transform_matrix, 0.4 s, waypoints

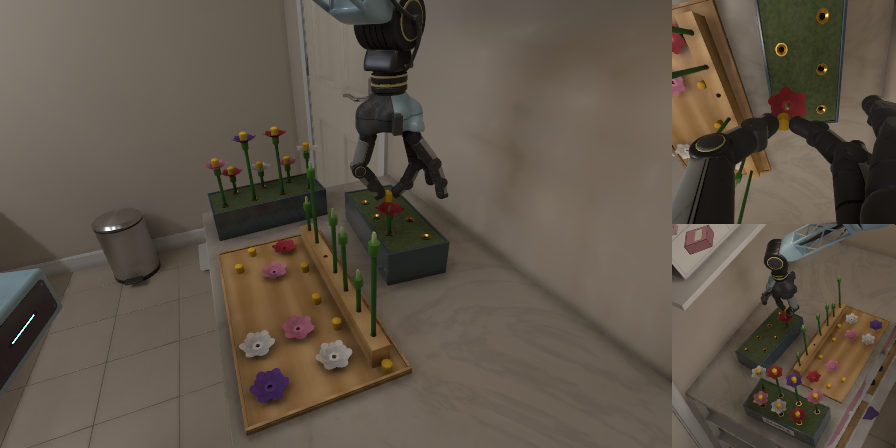R 738 333 184, 2 0 -100, 100 -7 2, 10, tips 0 -18 175, 30 95 176, 0 16 177, -30 94 176. Camera 543 -266 479, 13 85 -51, 98 -18 -5
matrix: 0.068 0.997 0.020 0.738 0.998 -0.068 0.000 0.333 0.002 0.020 -1.000 0.184; gripper: 0.010; thumb: 0.000 -0.018 0.175; index: 0.030 0.095 0.176; middle: 0.000 0.016 0.177; ring: -0.030 0.094 0.176

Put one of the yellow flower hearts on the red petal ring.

matrix: 0.062 0.998 0.025 0.743 0.998 -0.062 -0.002 0.332 -0.001 0.025 -1.000 0.180; gripper: 0.000; thumb: 0.000 -0.009 0.172; index: 0.030 0.094 0.176; middle: 0.000 0.003 0.172
